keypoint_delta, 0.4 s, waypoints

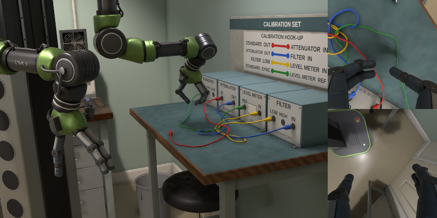R -207 329 805, 20 97 -10, 87 -22 -44, 126, tips 0 -75 146, 12 74 147, -12 74 147. L 97 336 1420, 6 100 5, -83 2 56, 26, tips 0 23 130, 12 -21 131, -12 -21 131. Base. Camera 1257, -1 24 97, 100 5 0

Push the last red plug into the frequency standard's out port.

R499500500500500499500500499i500500500m500500500 L420539380515503481538488521t500500500i500500500m500500500 B500500500
